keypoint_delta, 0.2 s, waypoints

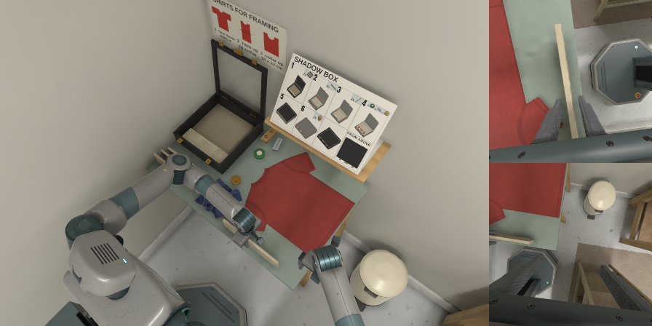R 145 1286 258, 0 100 0, 77 0 -64, 128. L -109 1494 462, 0 100 0, -64 0 -77, 35. Base. Camera 1565, -8 87 49, 100 9 0

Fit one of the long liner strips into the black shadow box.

R499500498502500503502500503 L500499500522500526478500474 B500500500
